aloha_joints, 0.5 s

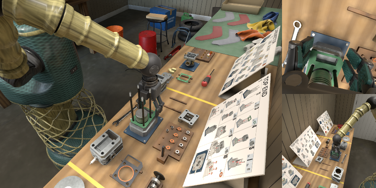R joints 143 19 27 108 -41 -51 145, 707 -143 71, 0 0 -100, 97 -24 0, 77. Torso joints 464. Base. Camera 877 -678 655, -27 70 -66, 94 33 -4
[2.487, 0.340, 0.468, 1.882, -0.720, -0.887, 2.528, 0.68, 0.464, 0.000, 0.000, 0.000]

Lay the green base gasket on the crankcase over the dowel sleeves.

[2.487, 0.340, 0.465, 1.885, -0.720, -0.880, 2.527, 0.57, 0.464, 0.000, 0.000, 0.000]
